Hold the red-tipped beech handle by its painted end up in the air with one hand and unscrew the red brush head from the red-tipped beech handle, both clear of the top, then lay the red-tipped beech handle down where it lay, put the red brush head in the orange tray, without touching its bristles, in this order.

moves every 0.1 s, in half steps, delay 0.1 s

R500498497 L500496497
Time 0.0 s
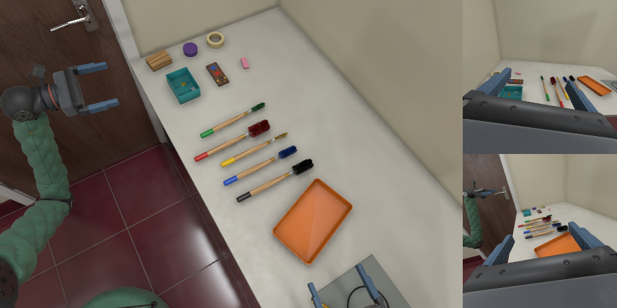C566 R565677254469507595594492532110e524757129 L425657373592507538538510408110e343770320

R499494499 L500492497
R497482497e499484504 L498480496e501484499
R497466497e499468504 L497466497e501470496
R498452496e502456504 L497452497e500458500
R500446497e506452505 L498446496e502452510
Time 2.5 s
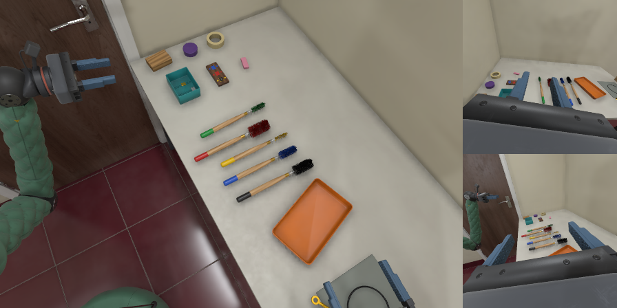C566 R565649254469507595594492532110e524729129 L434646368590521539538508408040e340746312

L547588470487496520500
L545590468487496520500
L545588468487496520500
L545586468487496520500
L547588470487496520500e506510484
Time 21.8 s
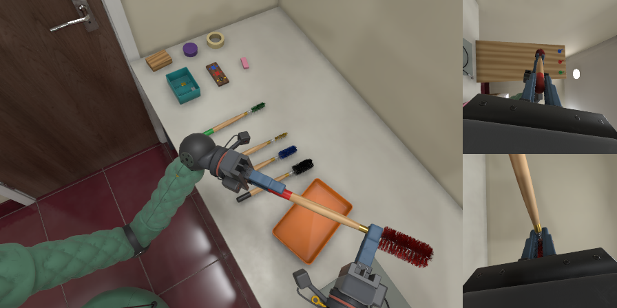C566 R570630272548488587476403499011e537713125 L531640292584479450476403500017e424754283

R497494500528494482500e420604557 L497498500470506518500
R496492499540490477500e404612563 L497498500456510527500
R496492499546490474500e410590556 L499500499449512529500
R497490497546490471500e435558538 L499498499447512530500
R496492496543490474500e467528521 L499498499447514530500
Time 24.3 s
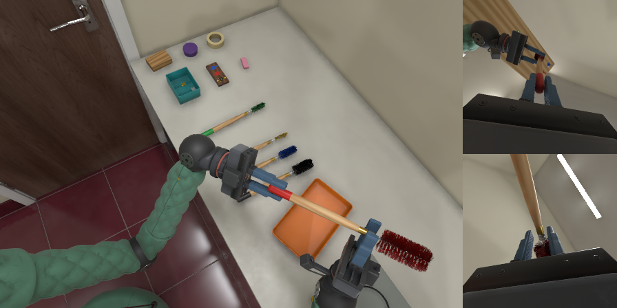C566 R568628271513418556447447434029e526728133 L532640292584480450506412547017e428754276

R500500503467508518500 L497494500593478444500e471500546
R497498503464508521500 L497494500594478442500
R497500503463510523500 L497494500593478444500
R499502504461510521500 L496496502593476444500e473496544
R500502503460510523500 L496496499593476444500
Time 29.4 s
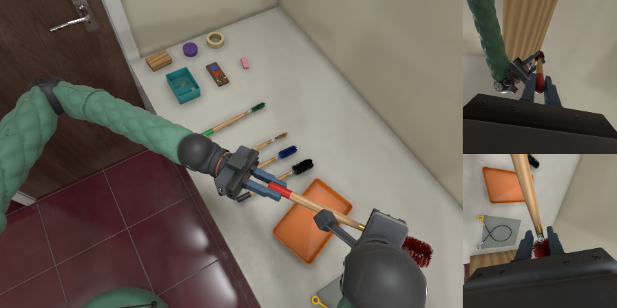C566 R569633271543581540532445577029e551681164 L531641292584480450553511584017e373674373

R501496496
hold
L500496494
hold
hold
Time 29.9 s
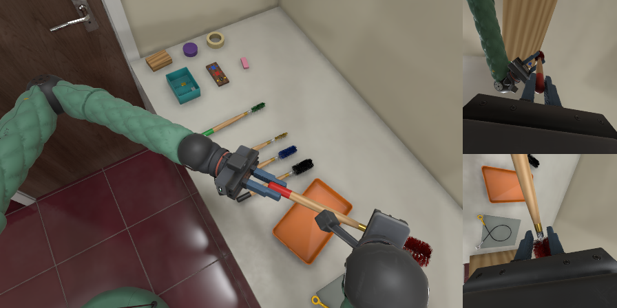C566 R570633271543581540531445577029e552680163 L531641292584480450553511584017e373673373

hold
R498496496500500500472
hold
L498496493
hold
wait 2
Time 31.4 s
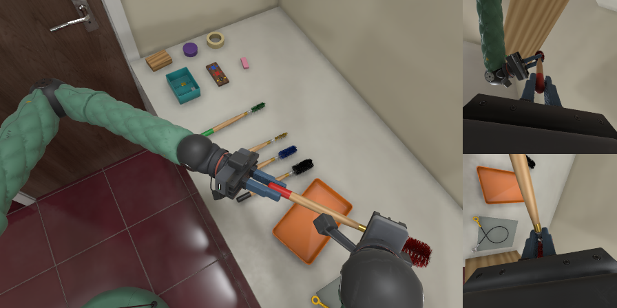C566 R570633271547575547527437573011e553680155 L531641291584480450553546571017e373675372

R497496500517496491500e503506462 L500492492442512534500e507474510
R497496500517496491500e503510462 L498494490442512534500e510498501
R497494500524494486500 L498492493424518544500e510512495
R497494500529492483500 L500492494410522553500e512522492
R500494500533492482500 L501494496394524562500e512526492
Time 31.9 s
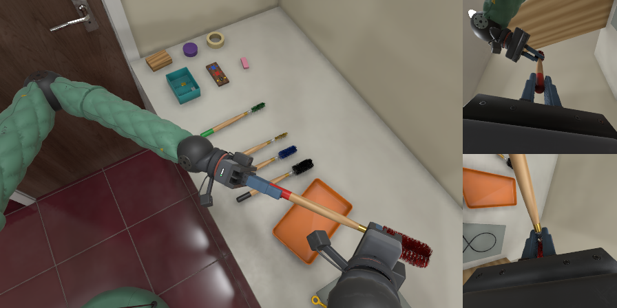C566 R570633271551562560518425563011e554682146 L530640290584480450540587531017e372670374

R500494500536492479500 L503494497387526567500
R499492499539490476500 L501496499395524564500
R497490500543490474500 L501496499401522561500
R497488500544490473500e447594475 L503496497402522559500
R496490499544488473500e434606489 L501496496403522558500
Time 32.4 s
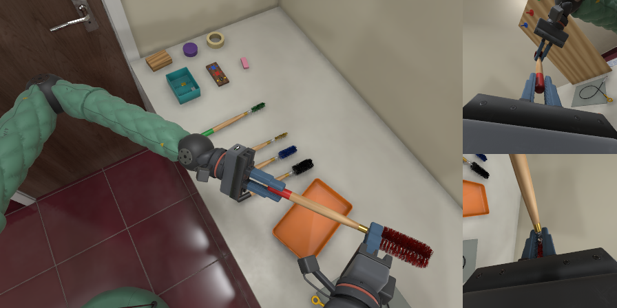C566 R570632272554527580497406534011e546700135 L530639291584480450482577439017e373672373

R497492497544488473500 L501496496406524555500
R497492497544490476500e431594501 L503496497412524552500
R497492497544488476500e412604530 L503496497412522552500
R496492499546488474500e398610555 L503496497407522553500
R497492497548488471500e406590552 L503496497400524555500
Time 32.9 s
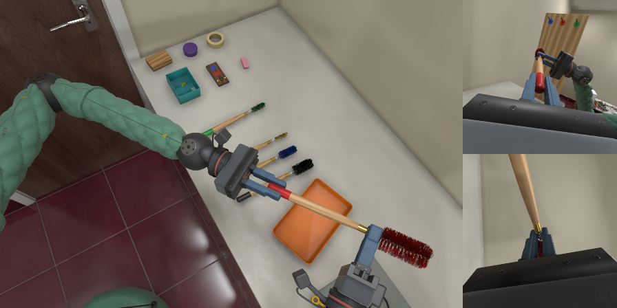C566 R570630272546481587472404494011e528726134 L531639291584480450447486416017e372671373

R498492496548488471500e435558532 L503496497399524556500
R497494494548490474500e469526510 L504496496399524556500
R495494493544490476500 L504498496400524558500
R495494493540490477500e536470473 L503500497402522556500
R497494494540492477500e551454474 L501498496402522556500
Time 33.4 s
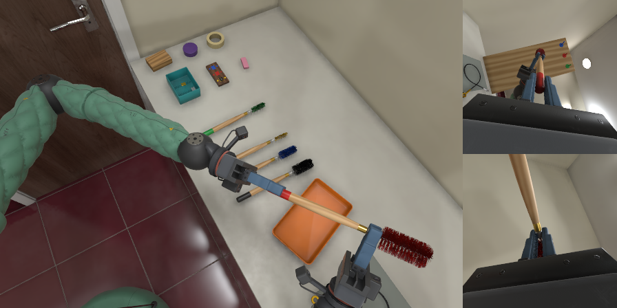C566 R569628271525434571452428449011e516737138 L531640292584479449472404493017e373674372

R497496494536492479500 L501500496403522558500
R496496496532492480500e553446492 L501500496403524558500
R494496497529494480500 L500500494402524556500
R496494496529494480500e536460523 L498498493402526556500
R496496496528492482500 L498496493402526556500
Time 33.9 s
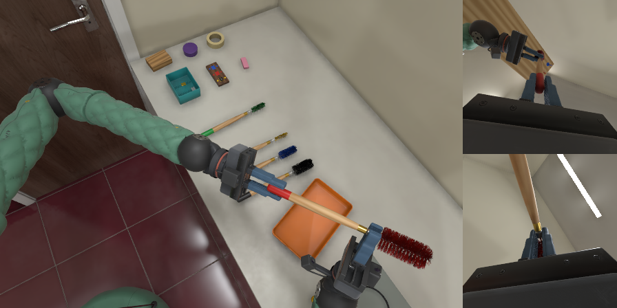C566 R569628270508413549447455428011e526728136 L531641292585479451523432569017e373676372

R497496497526494483518e524470536 L500496492405526556500
R496498499519496488500 L498496493429518541500
L500496494467508518500
hold
L498494493
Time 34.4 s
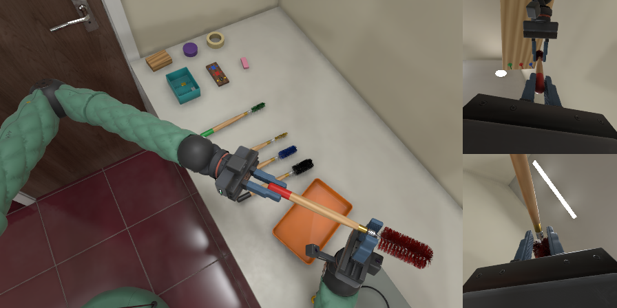C566 R568628270495405531446476419029e530722141 L531641291584479451552506585017e373677372

R500496497493500505500 L497496494526494483500
R500498500482504511500 L500496497568484459500
R497498500476506514500 L500496497591478445500
R497498500472506515500 L500494497598476441500
R500500500471508517500 L499494499598476441500
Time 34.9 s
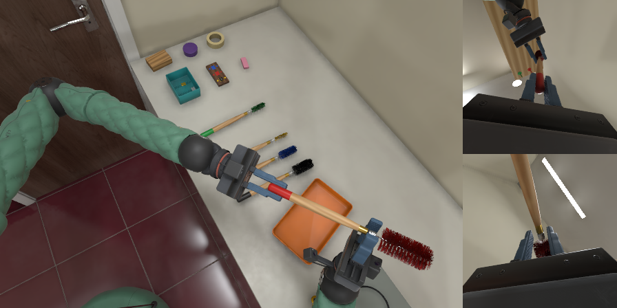C566 R568628271504410543446462425029e528725135 L531641291584479450534449579017e373675372

R500500500470508518500 L499494499599474439500
R501500501467508521500 L499494499599474439500
R501498501464508521500 L499494499598476441500
R499500501461510521500 L499494499598476441500
R500500500461510521500 L497494497597476442500
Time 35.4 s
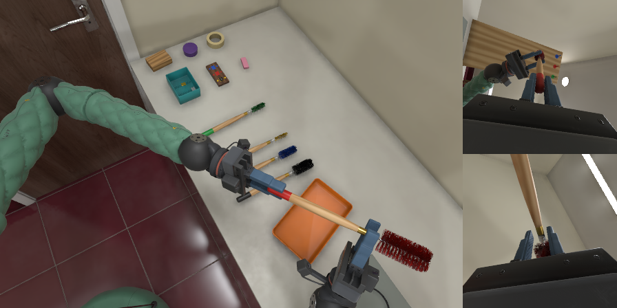C566 R568628272523430568451432446029e515737139 L531640292584479450477403502017e373674372

R500502500459510524500e404560619 L497494497598474441500
R501502499456510527500 L498494496598476441500
R504504498456512527500 L498496493595478444500
R504506498454512529500 L498496493597476442500
R503506497452514529500 L498496493598476441500
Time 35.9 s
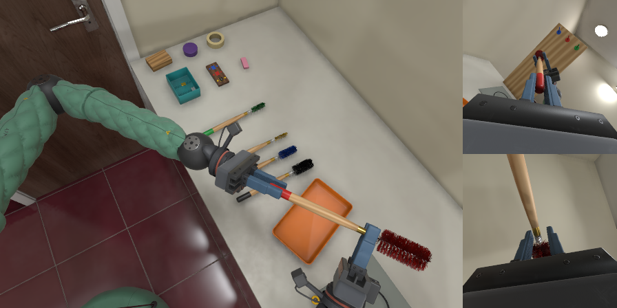C566 R569630273542470585467407483029e499745166 L531639291584480450446466423017e373673373

R501502496452514529500e561448531 L498496493597476442500
R500502497454512529500 L497496494597476442500
R500502494453510527500 L500496494598476441500
R498504496454510526500 L500498494597476442500
R498502496457510526500e586414504 L498498493598476441500
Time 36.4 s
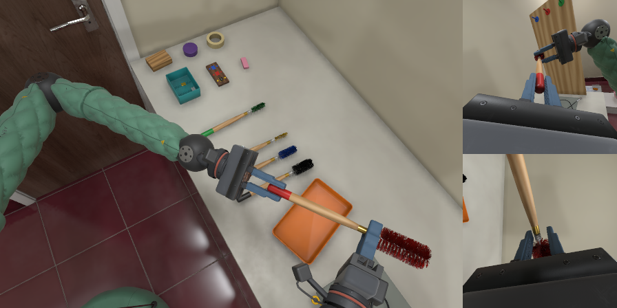C566 R569631272553515584490403524029e513732172 L530639291584480450470559425017e373671373

R496500496459510524500e600402478 L498496493598476441500
R500500492463510523500e599396461 L500496492595478444500
R501498490470508518500e575412469 L500494489577482454500e510516495
R501500493482504511500e542448484 L500496489547488473500e511504497
R497498497492500506500 L500494489524494486500e511500500
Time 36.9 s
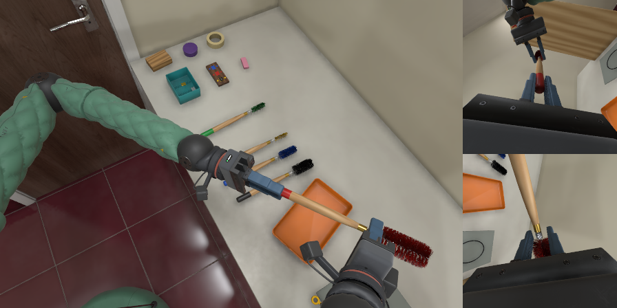C566 R570632271553554565514419557029e538706166 L530640291584479450525597502017e373670374

R497498497493500505500e513482495 L500494489518496489500e511504500
R497496497494500503500e515480492 L500494489518496489500
R500498497494500503500e514482494 L498496487518496489500e511518494
R501498496494502503500e510484495 L498492487518496487500e512540490
R498496496494502503500e510484495 L498494487516494488500e515570478
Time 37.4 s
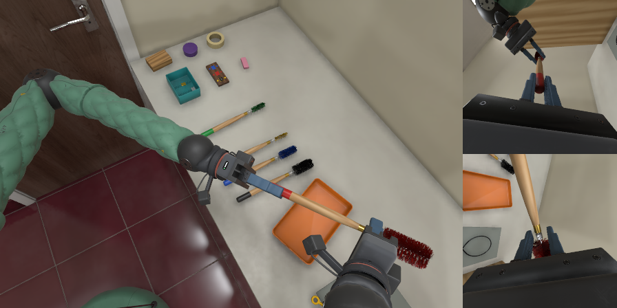C566 R570633271551560561517423561029e542700164 L531640291584480449534592520017e373673373

R498498496494500503500e511482497 L498498490518494489500e513554482
R498498496496500504500e511484497 L500496494518494489500e507508495
R498498496495502506500e511482497 L498494493519494488500e506480505
R498496496488504508500e520462496 L498494490541490473500
R500498494478504512500e531438496 L500498497575482454500
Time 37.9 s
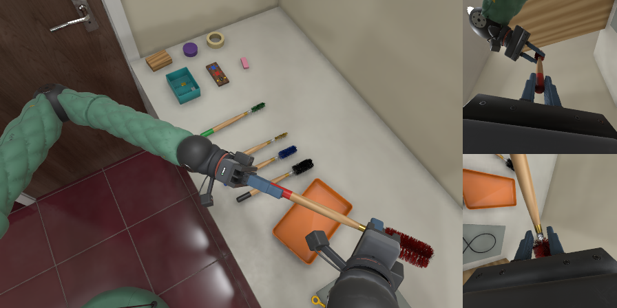C566 R570633271550565558520427565029e544696163 L531640291584480450541584536017e374680370

R501498493475506515500e532430494 L500498500588478448500
R498498493479506514500e527436497 L500498497583480451500
R497496494482504511500e521448498 L498498496569482458500
R498498496489502506500 L498498496540490474500
R498496496 L498496496511498494500
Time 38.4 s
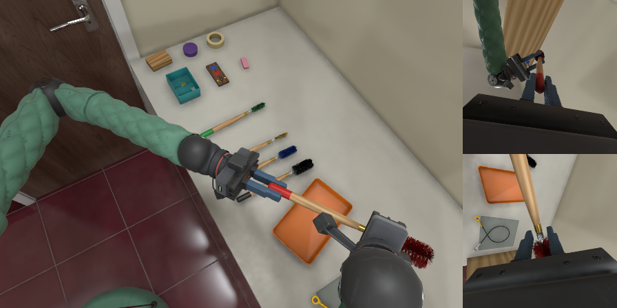C566 R570633270544580541531443576029e552679161 L531641291584479450553517583017e373676372

hold
hold
hold
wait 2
L500498494
hold
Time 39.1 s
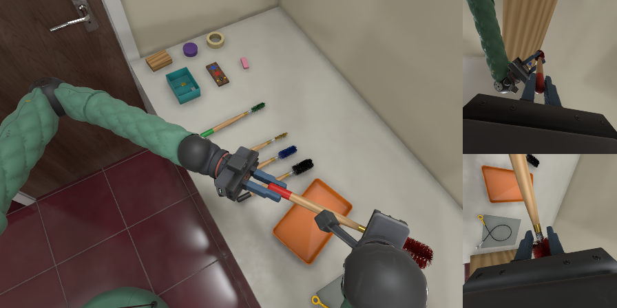C566 R570633270544581540532445577029e553678161 L531641291584480450553511584017e373675372

hold
R500498497500500500472
hold
R497496497
hold
hold
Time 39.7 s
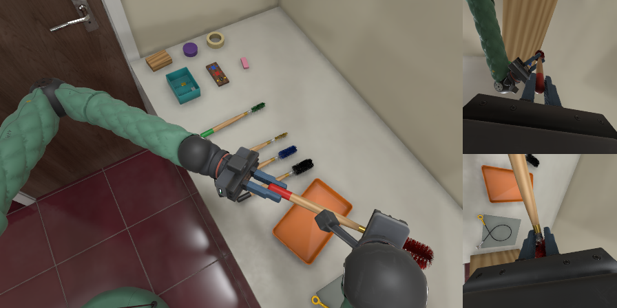C566 R570633270544581540532445577011e553678161 L531641291584479450552511584017e373676372

hold
hold
R500496497508498497500e501504487 L497496494475506515500
R500496500517496491500e507504457 L497496494435516538500
R501496499526494486500e509504437 L497494494407522553500
R501494499529494483500e508506429 L497494492402524556500
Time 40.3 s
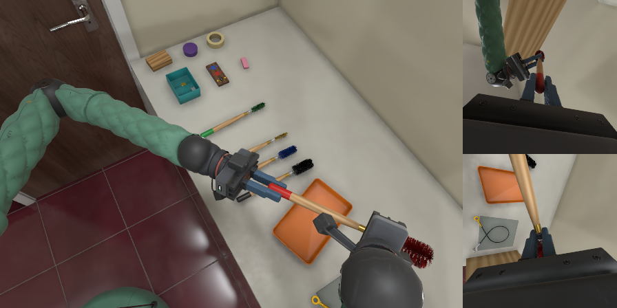C566 R570633271546577545529440574011e553678157 L531641291584480450554537576017e373676372

R500496500529492483500e502520436 L497494492402524556500
R500494500529492483500 L497492492407522553500e512528490
R499494501530494482500 L497494494410520553500e515558478
R500494500535492480500 L498494496405522556500e515564475
R499492499539492479500 L501494499403522558500e515554478
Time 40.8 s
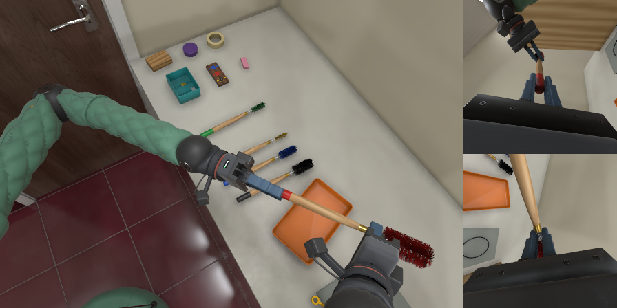C566 R570632272552551568511417554011e552688139 L530640290584480450517598490017e374685369

R500492497540492477500 L501494499406520555500
R499492499541490476500 L500496500405520556500
R499490499543490474500e445596482 L500496500406522558500e512528487
R499490499543490474500e436604493 L501498499407522556500
R497490497546488471500e433598490 L500498497406522558500
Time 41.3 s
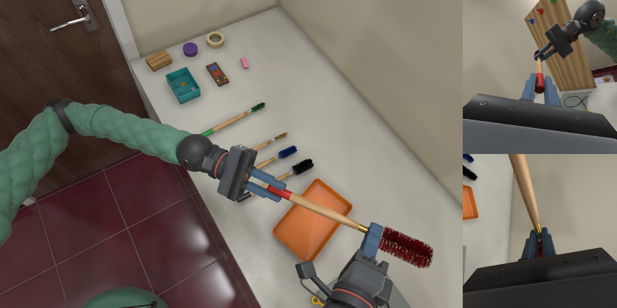C566 R570631272553515583491403524011e543705132 L530639291584479450468556424017e375692366

R497490497546488471500e422600507 L501496496409522555500e510510495
R498492496546488474500e404612539 L500496494407524553500e507492504
R498492496544488476500e402602554 L498494496409522552500e505486507
R498494496544488476500e420576546 L500494494407522553500
R498494493546490474500e447546525 L500496494403524555500e507490504
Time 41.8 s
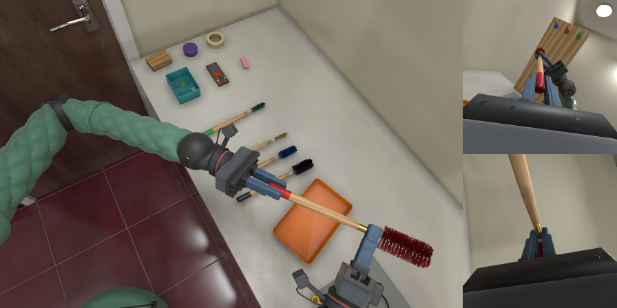C566 R569629272540463584464410477011e517736140 L531640292584481449447450431017e375687368

R498494493546490474500 L501496493399524556500e505476510
R498492493541490476500e512490490 L501494493402522556500
R497494494540490477500e535470480 L500496494403522558500
R497494494539492479500e553452475 L498498496403524558500
R498494493535492480500e561442478 L498498493402524559500
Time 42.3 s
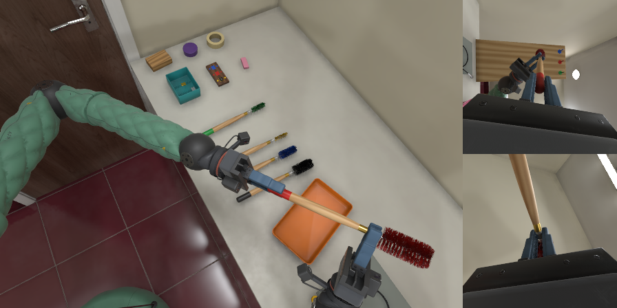C566 R569628271521429567451433444011e517736138 L531640292584479450480402508017e373676372

R498496493532492480500 L500498492403524558500
R498492493530494482500 L498496490402526556500
R497494494529494483500 L497496492403526555500
R496494496528494485500e528468531 L497494492402526556500
R497496497525494485518e532462527 L495492493407526553500
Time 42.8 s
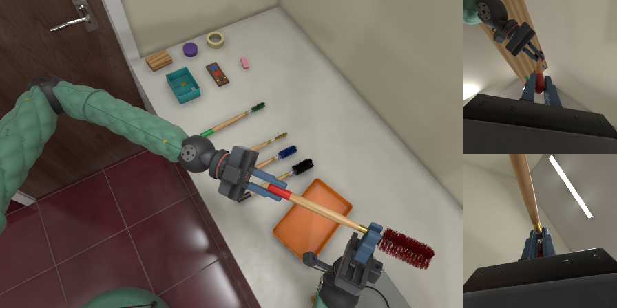C566 R568628270502409542446463424011e527726138 L531641292585480451536455582017e373673373

R498496496515496489500 L497494492439516534500
L498494493476506511500
hold
L500496497506500497500
R497496500492502506500 L500496500537492477500
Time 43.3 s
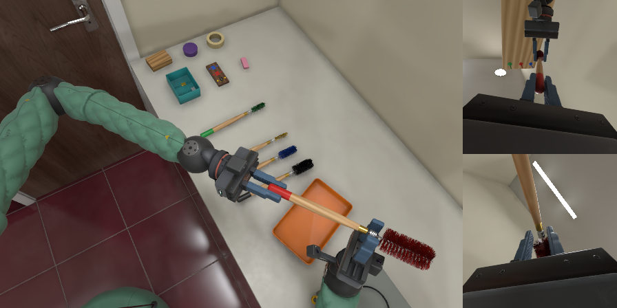C566 R568628270495405531446476419029e531721141 L531641291584479451552506586017e373674372

R499498501481506512500 L500498500573482456500
R497498500472506515500 L500496497593476444500
R497498500471506517500 L500494497597476442500
R497500500471508517500 L499494499593478444500
R499500501470508518500 L500494500595476444500
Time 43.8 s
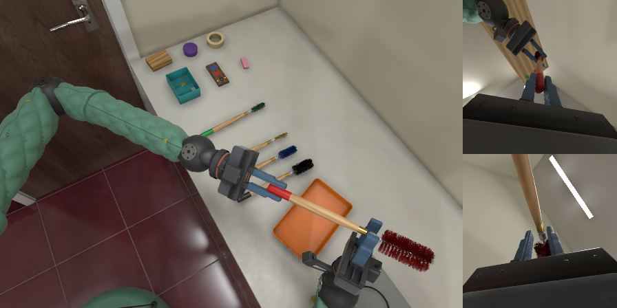C566 R568628271508414550447454429029e527726133 L531640291584479450522429567017e373676372

R501500501468508520500 L500494497593476444500e511528491
R501498501464508521500 L498492496594478442500
R499500501461510521500 L500494494593476444500
R499500501460510523500e397574609 L498492493593476444500
R500502500457510526500e403554626 L497490492593478444500
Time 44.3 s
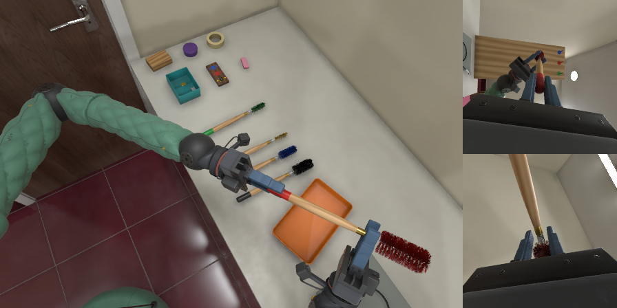C566 R568629273527438574454424454029e508743147 L531640292584479450468407485017e373680370

R503504497456512527500 L498494493594476442500
R506506497454512529500 L500494492594476442500
R503504497453512530500 L500494489595476444500
R501504496452514529500 L498494487595476444500e512530487
R501502496452514529500e568444527 L497492489594478442500e509522490
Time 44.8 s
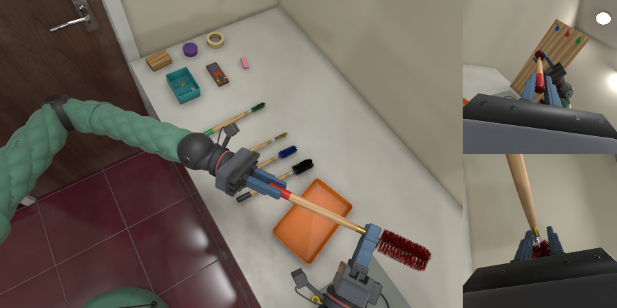C566 R569630272546482587473404495029e501742170 L531640292584480450446480418017e375690366

R500504497452512529500 L498496490594478442500e507508495
R501504496453510527500 L498494490594476442500e504498501
R497502497457510526500e573424521 L498496490595476444500e504496501
R496500496457510526500e592410492 L497498492595476444500e503488506
R498500493460510523500e602398469 L498498490593478444500e502476510
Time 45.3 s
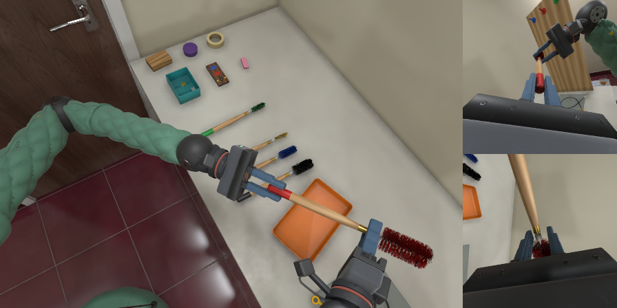C566 R569632273554527580497406534029e518727174 L531640291584480450475568431017e375690367

R501500490461510521500e599392461 L498496487594478442500e503466514
R501500493464508521500e588392464 L500496489595476444500e502452518
R501500493467506521500e575394469 L498496490595476444500e501446520
R500500492468506520500e559406478 L498498493594476445500e503458514
R500498492471506520500e546414488 L498498496595476444500
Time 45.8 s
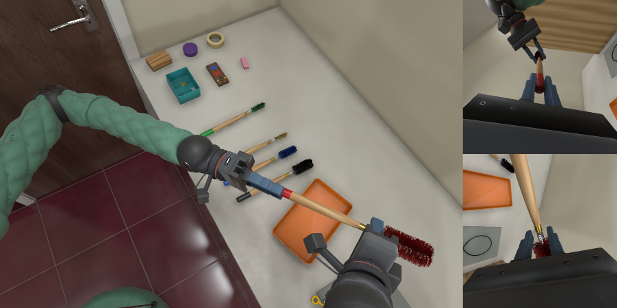C566 R570633271550565557521427565029e546694163 L531640291584479450534592520017e373679371

R497498494474506517500e537422493 L498500493598476441500
R497498494475506515500e530430495 L500498497590478447500
R498496496485502511500 L500496497555486467500
L498496496521494486500
R498498496500500500500
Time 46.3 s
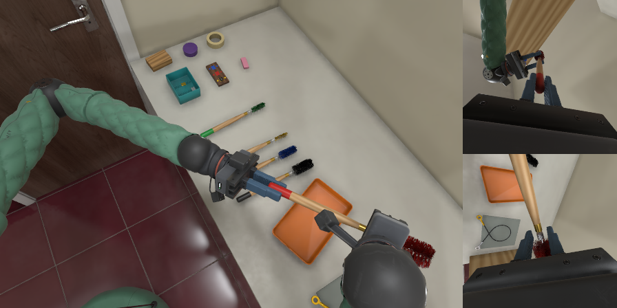C566 R570633271543581540532445577029e552679162 L531641291584479450554536576017e373677372

hold
R498496496500500500472
hold
hold
L500494497500500500500
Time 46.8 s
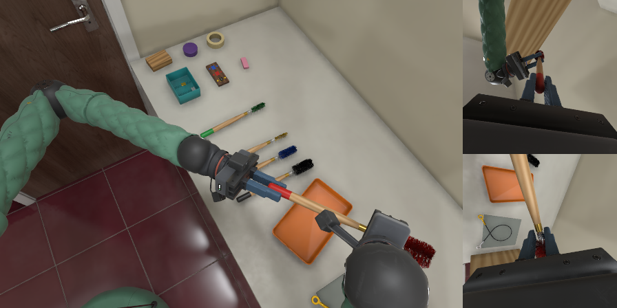C566 R570633270543581540532445577011e552679162 L531641291584479450554535577017e373677372

R499498499501500499500 L500496497494500503500
R500498500512498492500e505504472 L498496496463508523500
R500496500524494486500e510506439 L500496494424518544500
R500494497529494483500e511504426 L500492492413522550500
R497494497526494483500e507506430 L498494493420518546500
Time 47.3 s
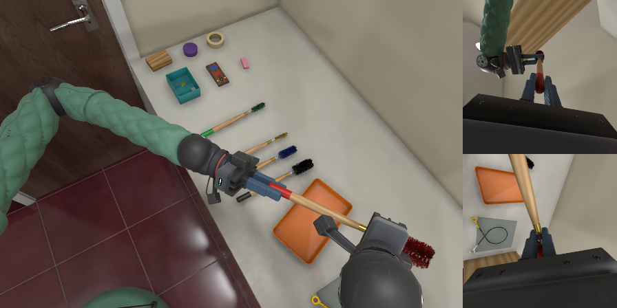C566 R570633271546575547528437573011e553679155 L531641291584480450550564558017e373675372

R497494500525494485500 L498492493429516541500
R497496503525494485500 L498496496435514538500
R497496503524494486500 L500494497443512535500e509490505
R497496500524494486500 L503496497443512532500
R499492499529494483500 L501494499434514540500
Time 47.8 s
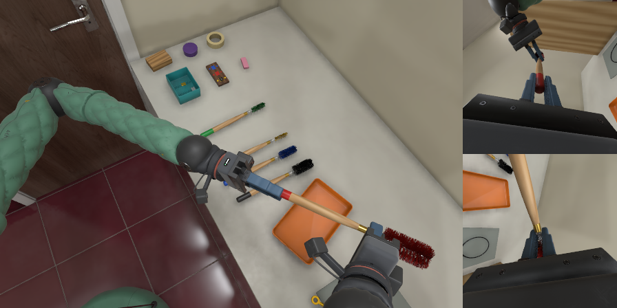C566 R570633271552555565514419557011e553685142 L530640290584480449522598496017e373674372

R497494500537490477500e465582470 L503496500416518550500
R497490500547488473500e447608472 L501496501405520556500
R496490499551488468500e435614473 L501498501402522559500
R497488497554486468500e430608473 L503496500402522559500
R497488497555486467500e426606480 L501498499402522559500
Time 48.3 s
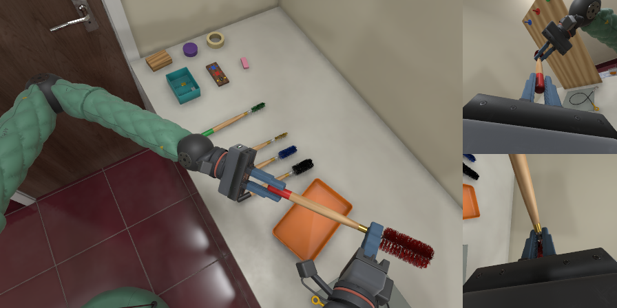C566 R570631272553511584488403520011e539712132 L530639291584479450468556423017e373672373

R496488496558484466500e408616511 L501496499400524558500
R496490496558486466500e391622544 L501496496402524556500
R497492494557486468500e395604555 L501494499400524555500
R495492493554488468500e427564541 L503494497402524554500
R497494492553488470500e469526515 L503496497399524556500
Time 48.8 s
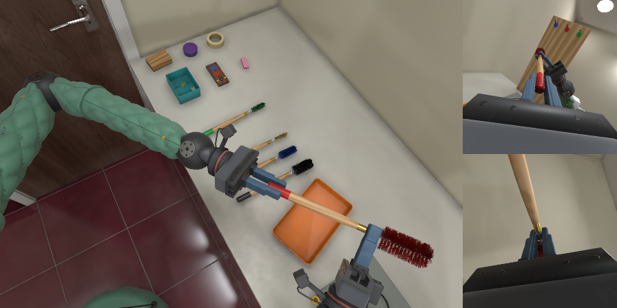C566 R569629272535454581460414468011e515738139 L531640292584480450447452430017e373672373

R497492492551488471500e514490494 L504496496400522558500
R497494492546490474500e543462483 L504496496403522555500
R495494493543490474500e557448485 L501498496402522556500
R495496493540492477500e562440492 L501498496400524558500
R495494493536492479500 L500498494402524556500
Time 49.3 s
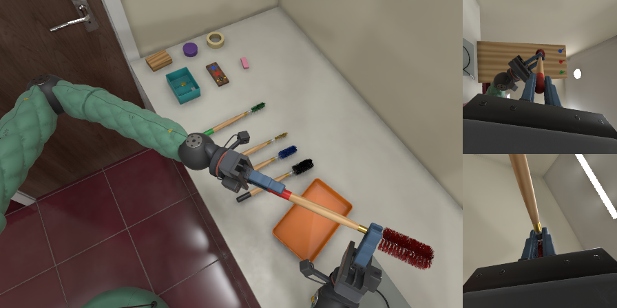C566 R569628271512417554448448432011e524730136 L531640292584480450485402515017e373673373

R496494496533492479500e539456525 L500498494402524556500
R496496496532492480518e538456532 L497498494402526556500
R497496497521496486500 L498496496429520541500
R497496497510498493500 L500494494467510518500
hold
